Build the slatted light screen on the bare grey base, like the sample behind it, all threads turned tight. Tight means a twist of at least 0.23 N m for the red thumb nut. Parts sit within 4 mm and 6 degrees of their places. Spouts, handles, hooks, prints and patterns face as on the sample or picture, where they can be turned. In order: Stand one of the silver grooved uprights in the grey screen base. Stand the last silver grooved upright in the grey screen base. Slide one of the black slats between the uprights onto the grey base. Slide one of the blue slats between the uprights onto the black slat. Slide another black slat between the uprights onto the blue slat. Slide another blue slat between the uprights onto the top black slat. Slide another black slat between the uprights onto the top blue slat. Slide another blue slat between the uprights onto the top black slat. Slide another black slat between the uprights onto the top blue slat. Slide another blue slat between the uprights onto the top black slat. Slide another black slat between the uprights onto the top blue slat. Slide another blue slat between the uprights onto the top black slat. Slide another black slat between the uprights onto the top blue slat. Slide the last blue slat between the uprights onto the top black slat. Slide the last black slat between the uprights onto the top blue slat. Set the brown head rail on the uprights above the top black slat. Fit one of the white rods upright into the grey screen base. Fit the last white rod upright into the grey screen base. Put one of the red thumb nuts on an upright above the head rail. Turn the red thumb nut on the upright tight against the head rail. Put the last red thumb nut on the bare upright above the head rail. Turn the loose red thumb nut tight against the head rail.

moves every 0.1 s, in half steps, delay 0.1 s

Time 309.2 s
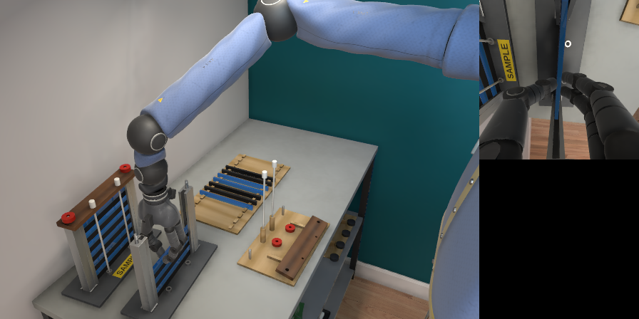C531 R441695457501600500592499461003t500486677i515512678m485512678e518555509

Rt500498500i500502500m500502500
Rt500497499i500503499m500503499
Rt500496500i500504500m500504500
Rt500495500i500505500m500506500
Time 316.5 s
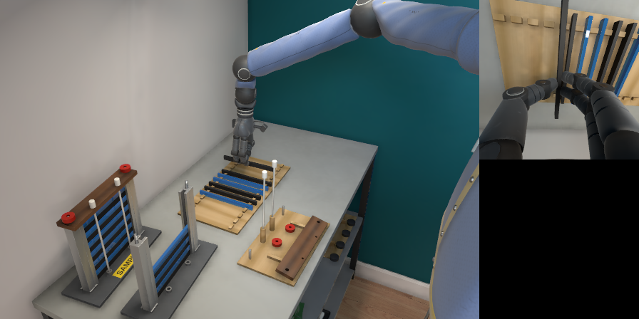C531 R494703588497600495459494409003t500487676i515512678m485512678e589566558

R447440394502462498500
R451444395500462498500
R454442397500462498500e452466483
R453440395500462500500e449462479
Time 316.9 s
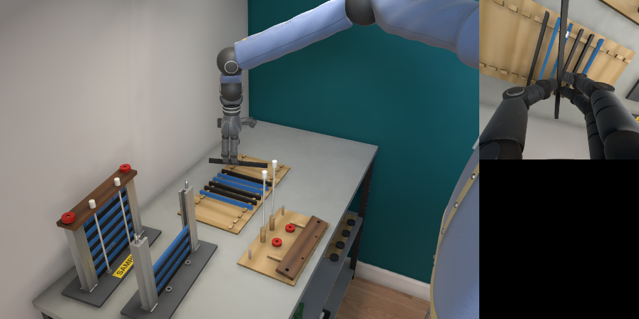C531 R483690567499600495485495401003t500487676i515512678m485512678e582557556

R453440395500462500500
R452438397500462500500
R453442395500462498500
R453442393500460500500e441464469
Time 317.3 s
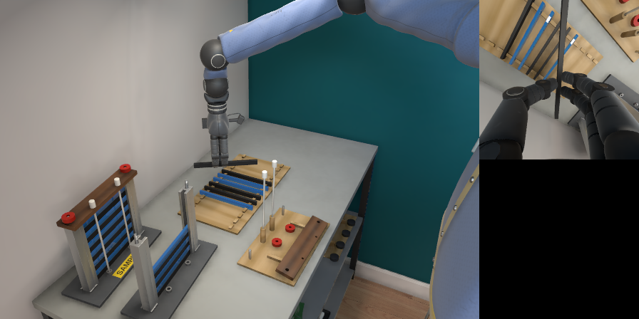C531 R473678545500600496514496401003t500487676i515512678m485512678e573549552

R457444394502460500500
R455440393502460500500
R455440393500462500500
R457442394500462500500e439464457
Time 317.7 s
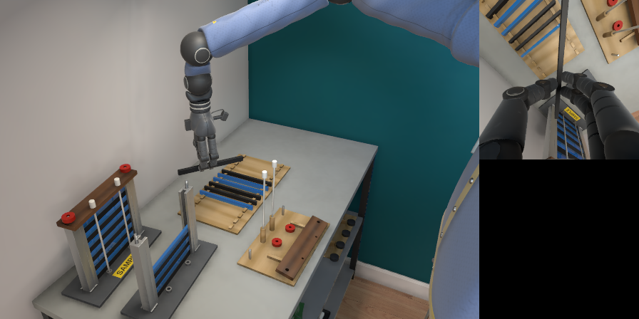C531 R464668525501600498539497408003t500487676i515512678m485512678e561540545

R457444394500462500500e436462451
R456446390500462500500e435468449
R460452388500462500500e434470445
R461458385500462500500
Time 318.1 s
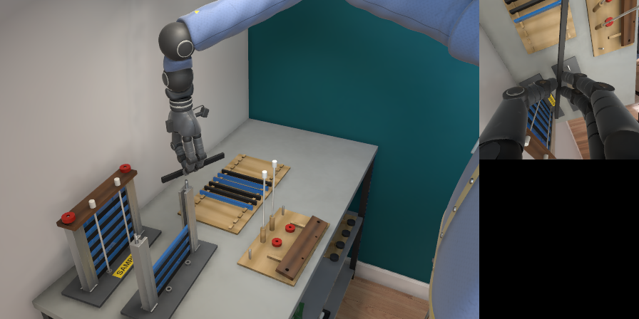C531 R453655500501600499566498425003t500487676i515512678m485512678e548532536

R465466383500464500500
R469474380500466500500
R471480383500468502500
R474490395500472502500e446490441
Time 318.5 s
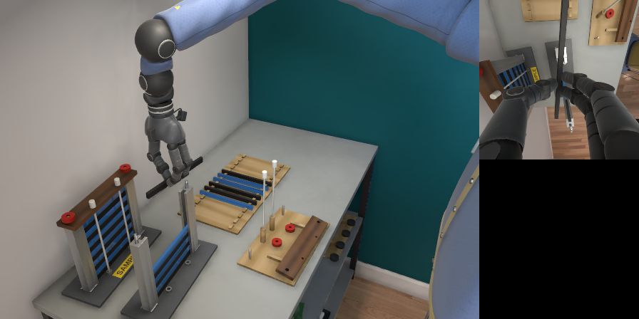C531 R445648475502600499584498446003t500487676i515512678m485512678e535526523

R479504414500476500500
R487524445500484500500
R495542473
R500546490
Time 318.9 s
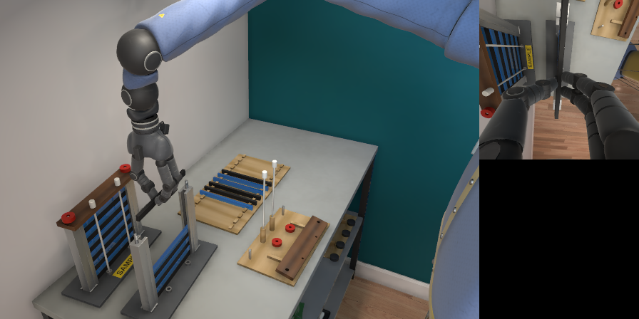C531 R441649457502600500592499461003t500487676i515512678m485512678e525525512

R502542498
R502524498
hold
hold
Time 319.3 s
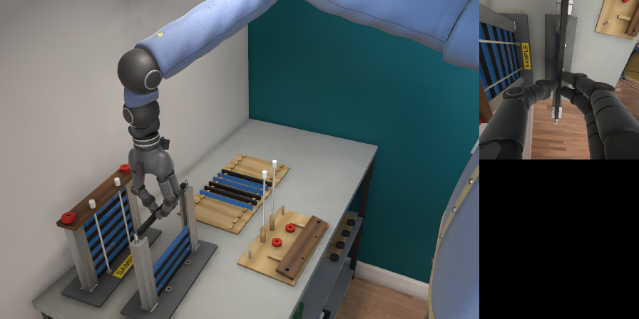C531 R441658457502600500592499461003t500487676i515512678m485512678e523531512

hold
R502498498500498500500
R500500498500498498500
R500500498499500496500
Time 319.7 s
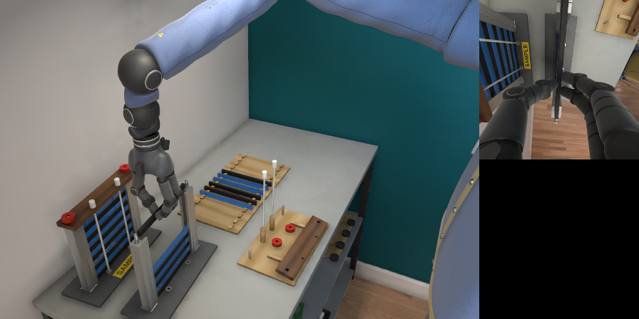C531 R441658456501600500592499461003t500487676i515512678m485512678e523531512

R500500498499500496500
R502500498499500496500
R502500498499500496500
R502500498
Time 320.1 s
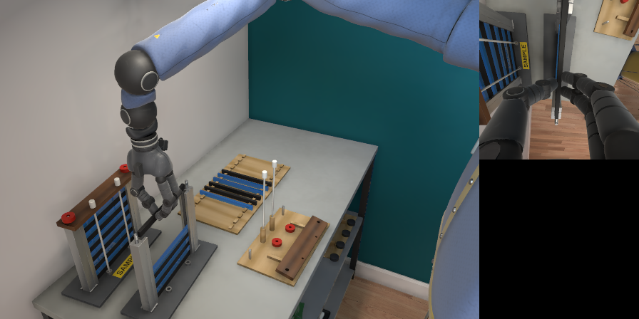C531 R440659457504600499592496462003t500487676i515512678m485512678e522532511

R502502498500500498500
R502506498
R499510496
R499520496500500500500
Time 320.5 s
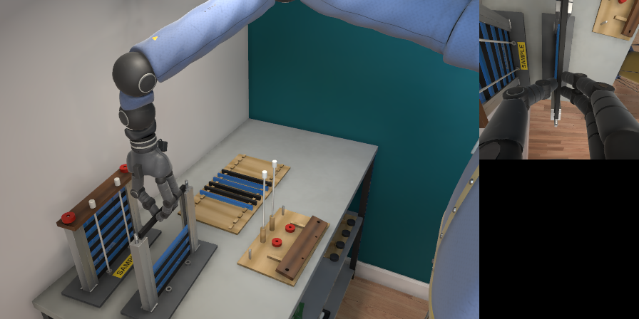C531 R441660457506600498592494462003t500487676i515512678m485512678e522533511

R502532498
R502554498
R501574496e484548491
R501586496
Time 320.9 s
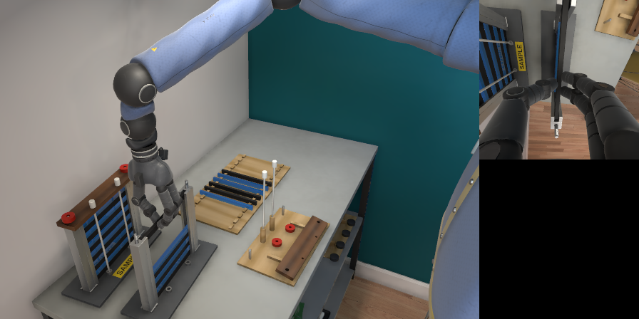C531 R440668457506600498592494462003t500487676i515512678m485512678e520538510

R502584498
R502570498
R502548498
R502532498
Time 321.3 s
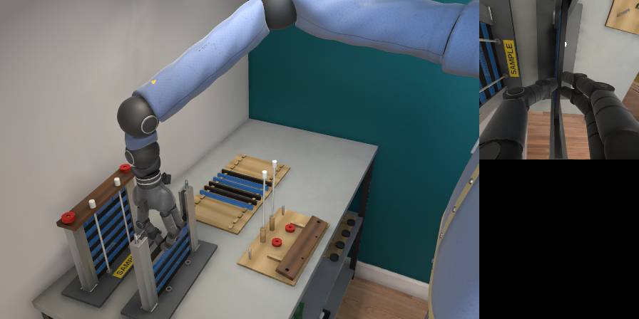C531 R441684457507600498592493462003t500487676i515512678m485512678e517549508

R502522498
hold
R502500498
hold
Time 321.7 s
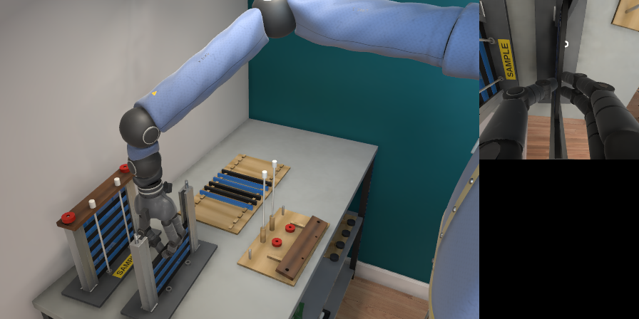C531 R440691457506600498592494462003t500487676i515512678m485512678e517553508

hold
Rt500512495i500490496m500490496
Rt500504499i500497499m500497499
Rt500499500i500501500m500501500
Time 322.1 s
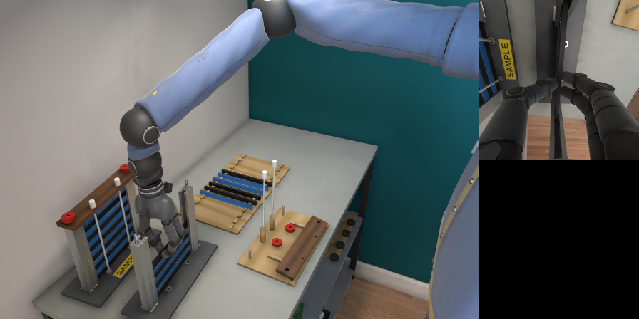C531 R441691457506600498592494462003t500486676i515512678m485512678e517553508

Rt500498500i500502500m500502500
Rt500497500i500503500m500503500
Rt500496500i500504500m500504500
Rt500496500i500504500m500504500
Rm500503500
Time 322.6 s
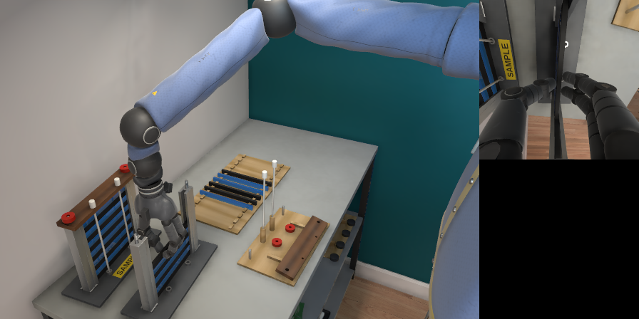C531 R441691457506600498592494462011t500483677i515516678m485515678e517553508

Rm500502500
Ri500501500
R501494496
R502474498
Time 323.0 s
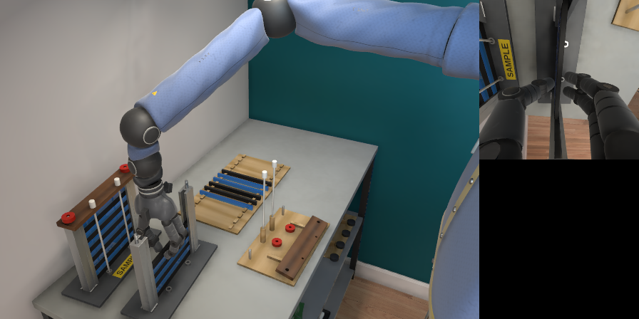C531 R441691457506600498592494462016t500480677i515519678m485519678e517553508

R498450500500502500500
R491424516500514500500e510460508
R483410536500528502500e518458517
R473414562502546502500e523470524
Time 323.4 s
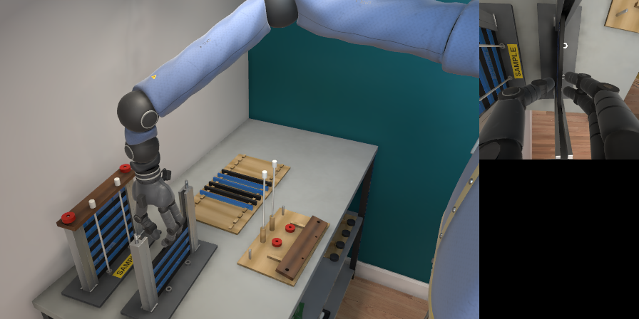C531 R439679459505600498589494456016t500480677i515519678m485519678e519547510

R467428584502558502500e526482528
R474446599503558504500e528490531
R487460612505552503500
R508484617505536503500
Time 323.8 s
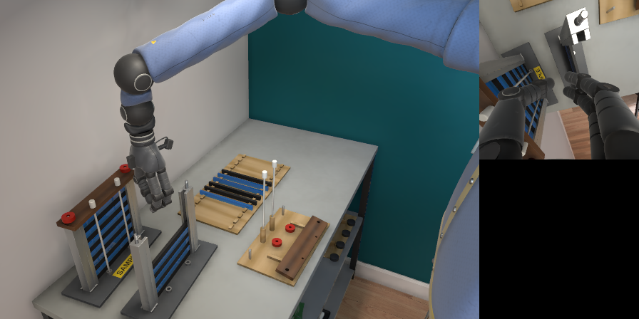C531 R433666479502600498565497424016t500480677i515519678m485519678e525541517

R522504616505524503500
R534518614503522504500
R541528608502524502500e548522546
R549538605504532501500e550528545
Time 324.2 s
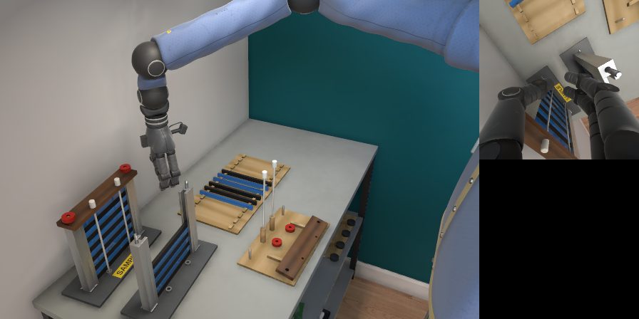C531 R437667501500600499551499414016t500480677i515519678m485519678e536543528

R555546595504540501500e551538545
R561556586502548502500e556546546
R566564579502554500500
R569566574502556500500
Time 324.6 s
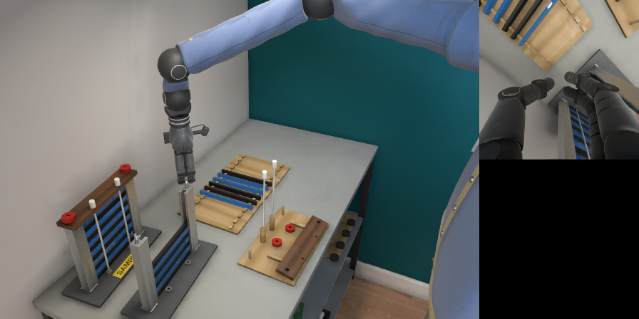C531 R450679525500600501519501402016t500480677i515519678m485519678e548549538

R571570572502558500500
R571568572502558500500
R566568567502556500500e550554525
R556568558504548499500e536548516
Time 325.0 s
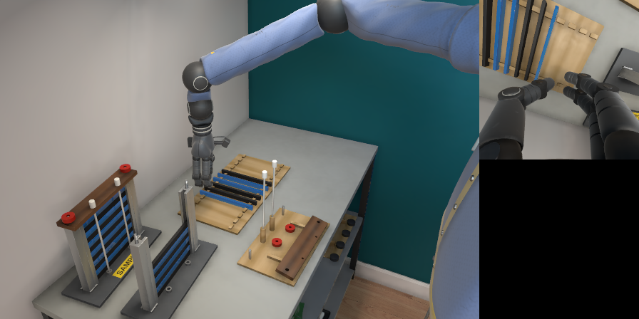C531 R463692539501600502481502402016t500480677i515519678m485519678e561561547

R543564545502538500500e526548509
R527556523502524502500e509538502
R514546510502510502500e502532498
R504522499
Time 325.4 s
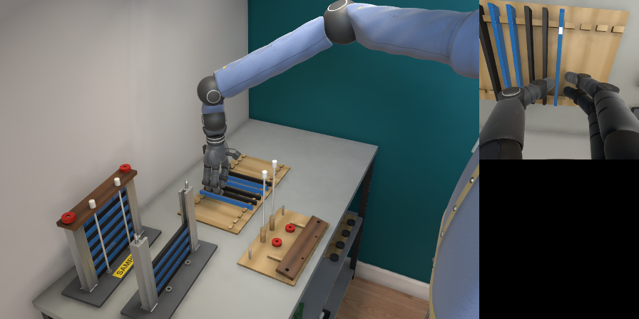C531 R473708550501600503453503412016t500480677i515519678m485519678e567569550

R502504498500500500500
hold
hold
R502508498t500501500
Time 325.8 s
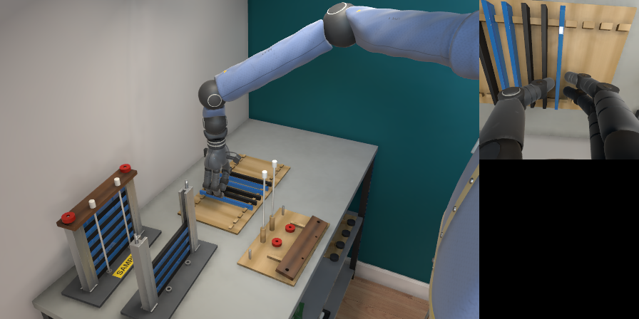C531 R473710550501600503453503412016t500480677i515519678m485519678e567571549

R500520498t500505498i500497499m500497499
R500524498t500502500i500498500m500498500
R500520498t500506498i500496499m500496499
R502516498t500511496i500492497m500492497
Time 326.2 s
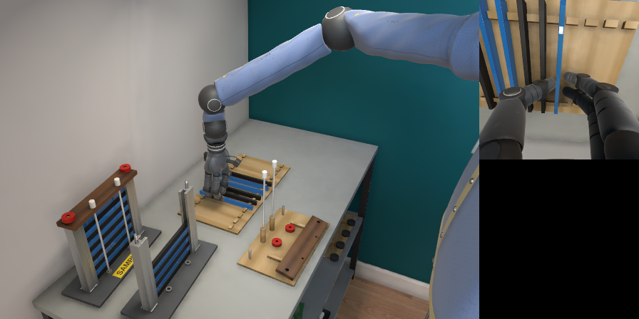C531 R473715550502600503453503412012t500483676i515517678m485517678e566574549

R501514496t500498501i500500501m500500501
hold
Rt500493503i500504502m500504502
Rt500495502i500502500
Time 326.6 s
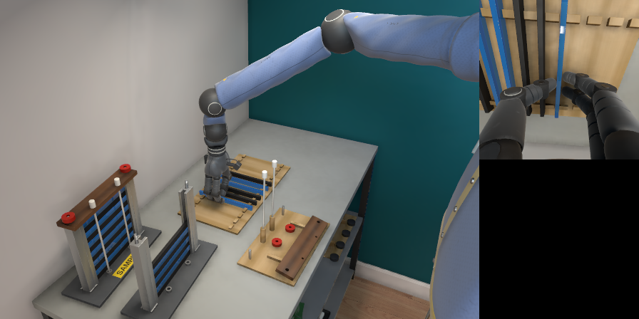C531 R473717550501600503453503412010t500483676i515516678m485516678e566576548

Rt500497501i500501500m500501500
hold
hold
R502498500
